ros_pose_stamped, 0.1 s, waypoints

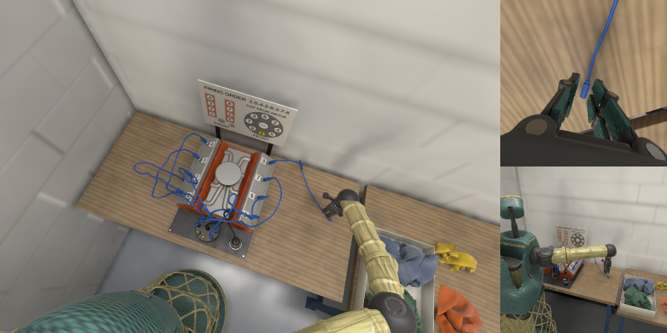R 742 -619 85, 0 0 -100, 76 -65 1, 25. Base. Camera 326 -241 1303, 40 6 -91, 28 -96 6
pose: {position: {x: 0.7424, y: -0.6191, z: 0.0853}, orientation: {x: 0.909, y: 0.416, z: 0.002, w: 0.002}}
gripper: {position: 0.0251}
base: {forward: 0.0000, left: 0.0000, turn_left: 0.000}

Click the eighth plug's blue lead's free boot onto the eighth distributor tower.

pose: {position: {x: 0.7473, y: -0.6231, z: 0.0604}, orientation: {x: 0.909, y: 0.417, z: 0.001, w: 0.002}}
gripper: {position: 0.0287}
